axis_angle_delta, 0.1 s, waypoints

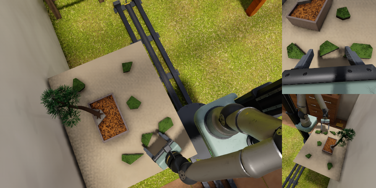R 388 -44 64, 27 -68 -68, -93 -37 0, 83. Base. Camera 454 -30 1041, -10 -24 -97, -91 41 0

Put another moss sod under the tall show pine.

position: 0.0 -0.1 -0.2; rotation: 0.77 0.61 0.18 0.2
base: 0.0 0.0 0.0
